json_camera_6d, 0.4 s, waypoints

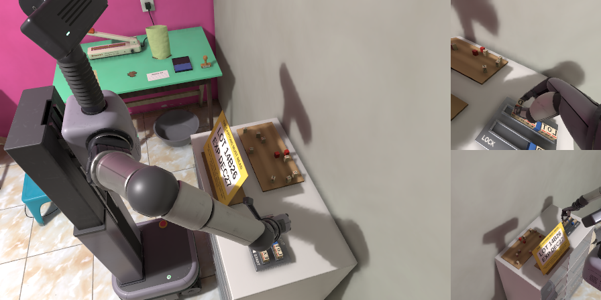R 136 210 881, -20 19 96, 96 -13 23, 5, tips 12 27 105, 13 50 106, 5 38 53, -8 36 47. Base. Camera 899, -2 -65 -76
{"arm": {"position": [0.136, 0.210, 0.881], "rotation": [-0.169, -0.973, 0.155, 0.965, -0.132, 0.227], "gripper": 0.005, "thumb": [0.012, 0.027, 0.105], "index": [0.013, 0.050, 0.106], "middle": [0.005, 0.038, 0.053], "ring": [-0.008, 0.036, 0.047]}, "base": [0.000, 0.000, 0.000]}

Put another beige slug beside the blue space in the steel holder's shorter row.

{"arm": {"position": [0.107, 0.253, 0.859], "rotation": [-0.160, -0.974, 0.159, 0.967, -0.123, 0.224], "gripper": 0.000, "thumb": [0.013, 0.037, 0.102], "index": [0.015, 0.039, 0.102], "middle": [0.005, 0.038, 0.053], "ring": [-0.008, 0.035, 0.048]}, "base": [0.000, 0.000, 0.000]}
